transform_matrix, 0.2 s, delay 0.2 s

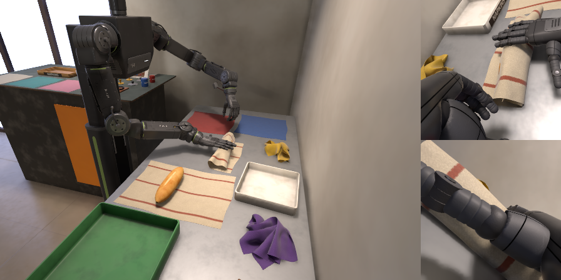R 512 -31 797, 51 0 -86, 86 0 51, 81, tips 103 1 27, 22 120 82, 4 132 82, -15 121 83, -34 104 70. L 500 152 912, -26 0 -97, -69 70 18, 32, tips 13 -17 104, 17 -61 105, 3 -62 106, -10 -63 102, -23 -64 92. Base. Camera 695 -962 1383, -21 85 -48, 97 26 3
right matrix: 0.004 0.861 0.509 0.512 1.000 -0.003 -0.003 -0.031 -0.001 0.509 -0.861 0.797; gripper: 0.081; thumb: 0.103 0.001 0.027; index: 0.022 0.120 0.082; middle: 0.004 0.132 0.082; ring: -0.015 0.121 0.083; little: -0.034 0.104 0.070
left matrix: -0.678 -0.687 -0.261 0.500 -0.711 0.703 -0.002 0.152 0.185 0.184 -0.965 0.912; gripper: 0.032; thumb: 0.013 -0.017 0.104; index: 0.017 -0.061 0.105; middle: 0.003 -0.062 0.106; ring: -0.010 -0.063 0.102; little: -0.023 -0.064 0.092
base: 0.000 0.000 0.000

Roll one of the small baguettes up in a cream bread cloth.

right matrix: 0.004 0.873 0.487 0.522 1.000 -0.002 -0.004 -0.032 -0.002 0.487 -0.873 0.795; thumb: 0.103 0.002 0.026; index: 0.022 0.119 0.083; ring: -0.015 0.119 0.083; little: -0.034 0.103 0.071
left matrix: -0.678 -0.687 -0.262 0.501 -0.711 0.703 -0.002 0.152 0.186 0.185 -0.965 0.912; thumb: 0.013 -0.018 0.105; index: 0.017 -0.061 0.106
